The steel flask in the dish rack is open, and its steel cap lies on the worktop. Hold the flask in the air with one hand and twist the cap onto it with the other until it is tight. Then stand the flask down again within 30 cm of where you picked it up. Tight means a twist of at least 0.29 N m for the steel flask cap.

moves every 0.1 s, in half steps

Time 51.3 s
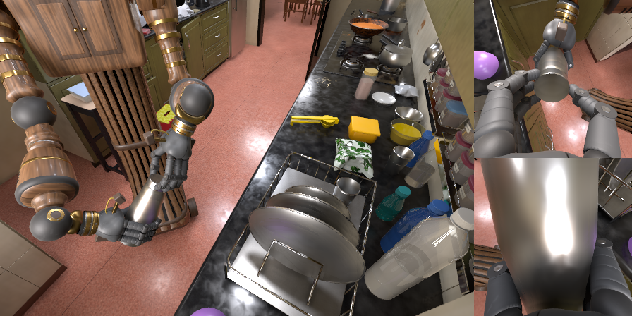C545 R436655337572560535553485416035t500467643i523520645m500520645r477519645e355596390 L447621350454578458434502575051t500533644i523472646m500464646r477474646e450614448

R500496502
Rt500520495i500487496m500489497r500489496
Rt500506499i500496499m500497499r500497499
Rt500499500i500501500m500501500r500501500
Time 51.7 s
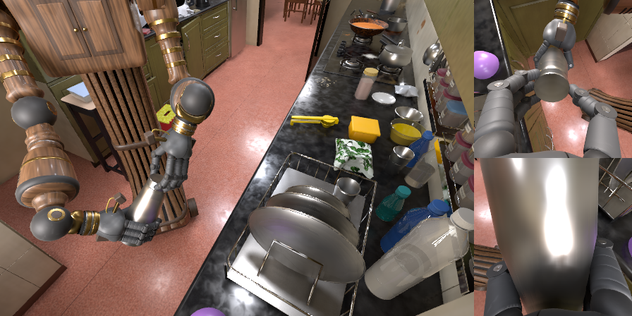C545 R436655337572560535553485416036t500466643i523521645m500520645r477519645e356596390 L447621350454578458434502575051t500533644i523472646m500464646r477474646e450614448

R496502500t500498500i500502500m500502500r500502500 L498502502
Rt500498500i500503500m500503500r500503500
R498500500t500497500i500505500m500505500r500505500
Rt500487501i500521501m500521501r500522501 L500498502
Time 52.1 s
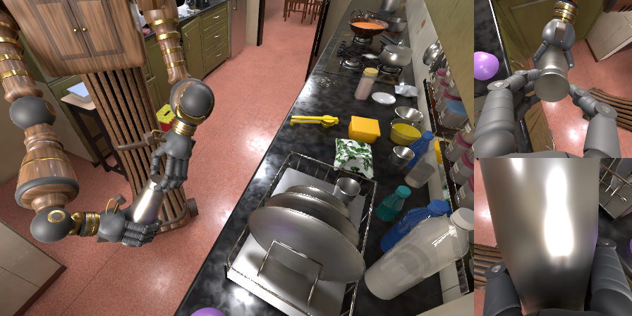C545 R436655337571561536554486417045t500461643i523526645m500525645r477524645e356595389 L447622350454578458435503576051t500533644i523472646m500464646r477474646e450614448

Rt500475501i500528501m500528501r500529502
Rt500464498i500530501m500530501r500533501
Rt500462495i500523500m500527500r500528500
Rt500482499i500517500 Lt500468490r500513497
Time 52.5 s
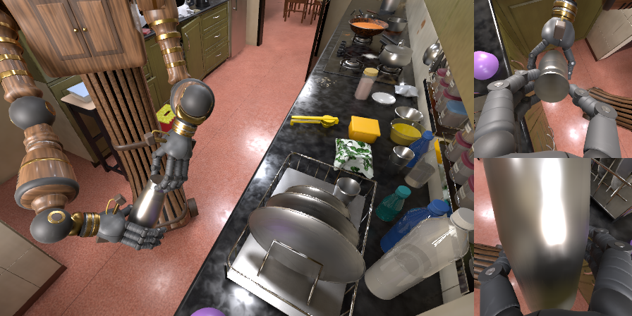C545 R436655337571561536554486417115t500426643i523558647m500559647r477560647e356595388 L448622350454578458435503576051t500533644i523472646m500464647r477474646e450614448

Rt500496500
R500498504t500508503
R498494502t500509502 L498492500
R494492498m500501500
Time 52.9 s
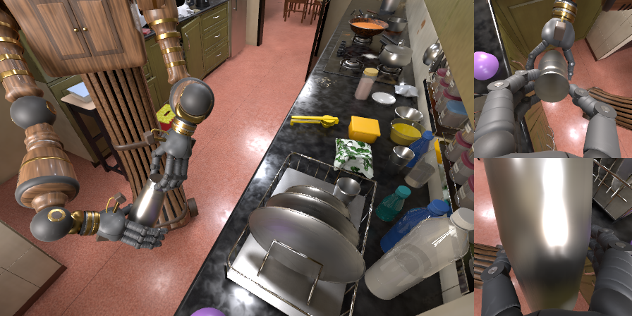C545 R436655337571561536554486417116t500431645i523565647m500565647r477565647e356595389 L447621351454578458436503577051t500533645i523472646m500464647r477474646e449614448

R484480492500502500500 L502496500
R470466486498504498500 L506498506500498502500
R450454476498502498500 L518496516
R436448472 L532496528502500498500
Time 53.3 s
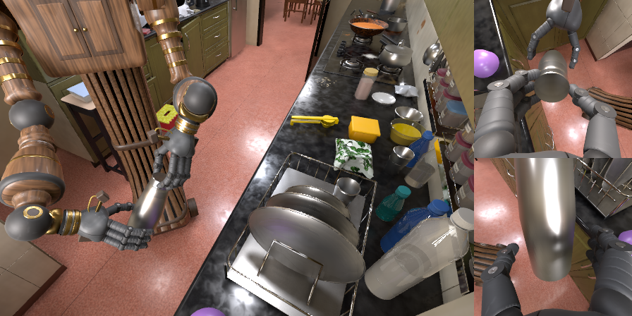C545 R430648334572561534553485416115t500432645i523565647m500565647r477565647e352599391 L449621352454578458435502576051t500533645i523472646m500464647r477474646e452614449

R438448470 L554498542506500496500
R450462474 L572504554508498496500
R464474480 L582504562510498494500
R476480490 L584498566510500494500
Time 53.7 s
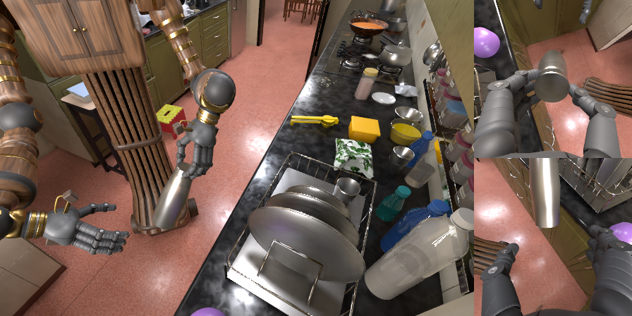C545 R417639328572560534553485416115t500432645i523565647m500565647r477565647e345599388 L466622364458583464435500576051t500533645i523472646m500464647r477474646e467612458

L584496566510500494500
R498492500 L584492564510500494500
L584492562512500492500
L584494562512500492500
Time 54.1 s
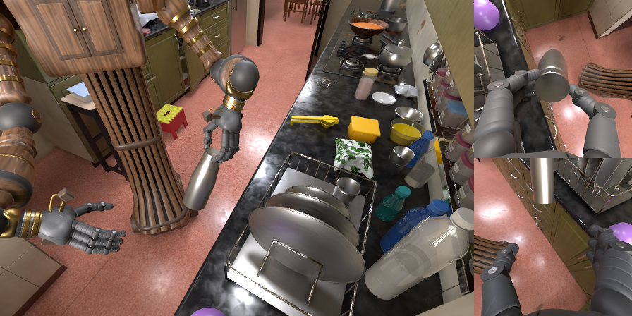C545 R417638327572560535553485417115t500432645i523565647m500565647r477565647e344599387 L484621378463588471435497576051t500533645i523472646m500464647r477474646e486604471

L580496566512500492500
L580494568510500492500
R498502502 L580498566512498492500
L580498564512498492500
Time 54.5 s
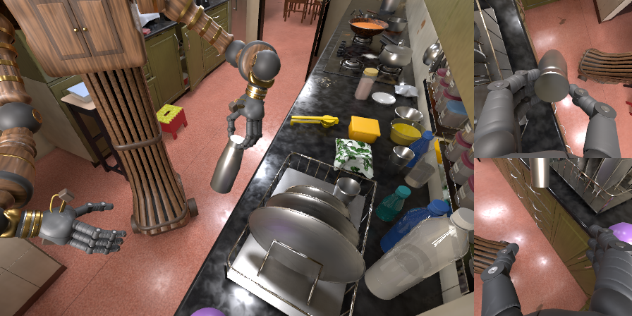C545 R417638328572560535553485417115t500432645i523565647m500565647r477565647e344599387 L500621391468592478434495575051t500533645i523472646m500464647r477474646e500591484

L580496564512498492500
R500500498 L580492564512498492500
L580492566512498492500
L580494568512498492500
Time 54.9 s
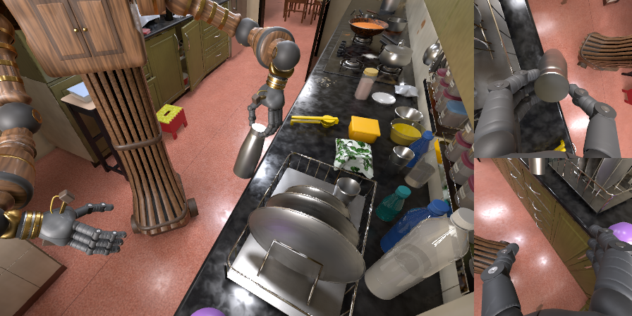C545 R417639327572560535553485417115t500432645i523565647m500565647r477565647e344599387 L521620407475596487432492573051t500533645i523472646m500464647r477474646e510575496

L578496568514498490500
L576498568516498490500
L578500566516498490500
L582502560514496486500
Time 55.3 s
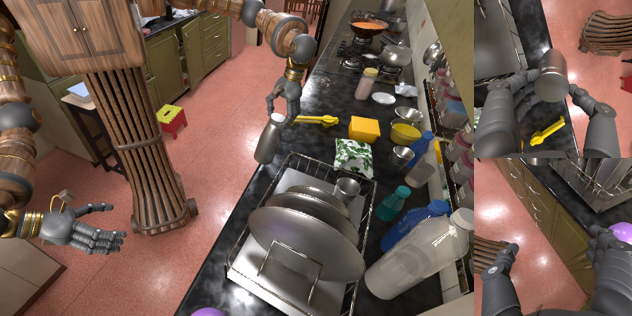C545 R417639327572560535553485417115t500432645i523565647m500565647r477565647e344599387 L538620422483599498430490571051t500533645i523472646m500464647r477474646e515560502

L586504552508494482500
L588508542504494480500
L582516532502496480500
L568526524500496482500
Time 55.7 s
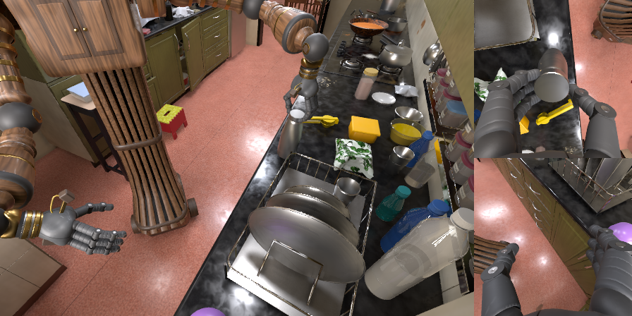C545 R417639327572560535553485417115t500432645i523565647m500565647r477565647e344599387 L557624430497600500427498568051t500533645i523472646m500464647r477474646e517553504

L540532512
L514530504500498496500
L500522500500500498500
L498512500
